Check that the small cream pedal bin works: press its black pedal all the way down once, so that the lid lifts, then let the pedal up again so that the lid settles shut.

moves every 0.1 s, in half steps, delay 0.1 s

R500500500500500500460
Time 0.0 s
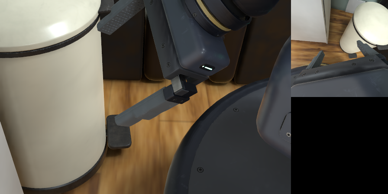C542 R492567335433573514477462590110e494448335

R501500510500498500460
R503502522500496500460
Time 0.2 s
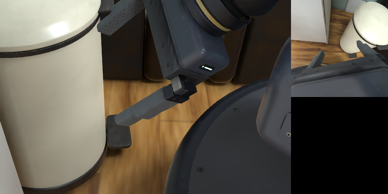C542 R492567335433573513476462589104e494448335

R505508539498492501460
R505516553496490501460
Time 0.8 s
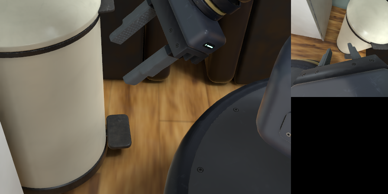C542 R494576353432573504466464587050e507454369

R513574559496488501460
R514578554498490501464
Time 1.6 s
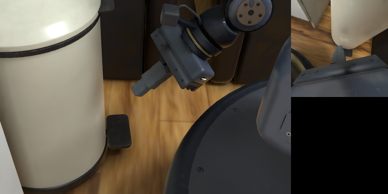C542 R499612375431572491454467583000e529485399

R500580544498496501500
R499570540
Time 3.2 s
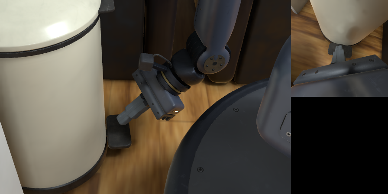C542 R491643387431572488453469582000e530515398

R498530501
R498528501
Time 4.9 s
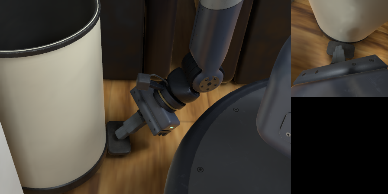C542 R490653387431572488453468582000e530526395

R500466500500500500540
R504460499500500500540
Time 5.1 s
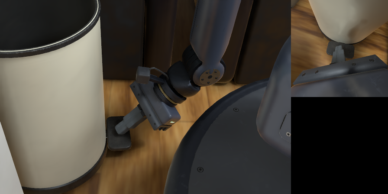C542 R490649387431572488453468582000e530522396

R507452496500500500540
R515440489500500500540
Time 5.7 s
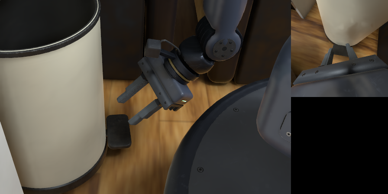C542 R495630384431572489453468582047e530504400

R518438471500500500540
R511448475502500499540
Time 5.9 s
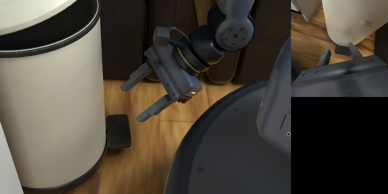C542 R497622381431572490454468582065e531496401

R506458479502500499536
R502478487
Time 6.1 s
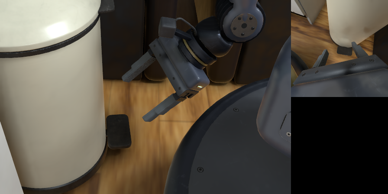C542 R499616378432572491454467582083e530491400

hold
hold
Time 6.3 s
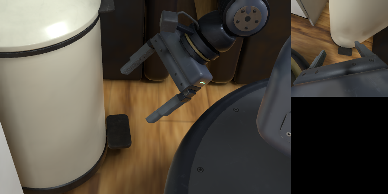C542 R499613376432573491454467582101e530488400

hold
hold
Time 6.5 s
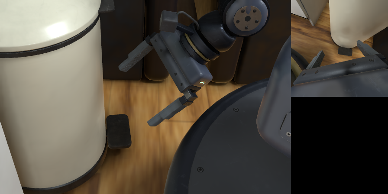C542 R499613376432572491454467582110e530488400

hold
hold
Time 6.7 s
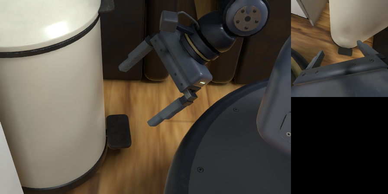C542 R499613376432572491454467582110e530488400

hold
hold
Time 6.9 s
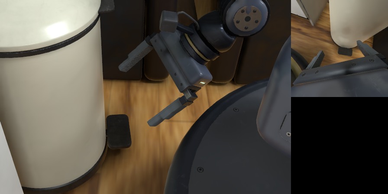C542 R499614376432572491454467582110e530488400

hold
hold
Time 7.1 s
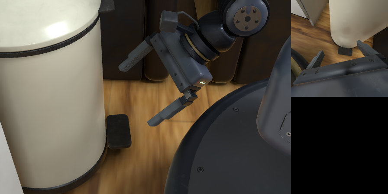C542 R499614376432572491454467582110e530488400

done
